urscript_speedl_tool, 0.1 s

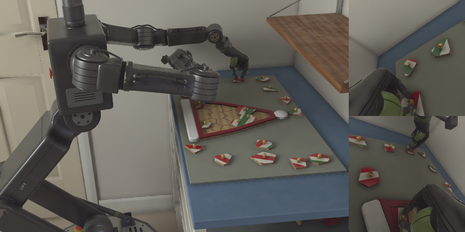R 64 719 1577, 0 100 0, 76 0 65, 4, tips 15 34 124, 16 60 125, 7 45 63, -10 43 56, -22 41 51. L 248 725 1835, 0 100 -1, -97 0 -25, 4, tips 15 -33 124, 15 -61 125, 6 -43 74, -10 -40 66, -21 -39 59. Base. Camera 757, -2 44 90, 100 4 0

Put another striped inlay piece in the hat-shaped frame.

speedl(in_tool([-0.003, 0.002, -0.100, 0.00, 0.00, 0.00]), a=5) # right
rq_move(231) # right
set_thumb([0.000, 0.000, 0.000]) # right
set_index([0.000, 0.000, 0.000]) # right
set_middle([0.000, 0.000, 0.000]) # right
set_ring([0.000, 0.000, 0.000]) # right
set_little([0.000, 0.000, 0.000]) # right
speedl(in_tool([0.000, 0.000, 0.000, 0.00, 0.00, 0.00]), a=5) # left
rq_move(254) # left
set_thumb([0.000, -0.012, 0.000]) # left
set_index([0.006, 0.012, 0.000]) # left
set_middle([0.000, 0.000, 0.000]) # left
set_ring([0.000, 0.000, 0.000]) # left
set_little([0.000, 0.000, 0.000]) # left
set_base([0.000, 0.000, 0.00])
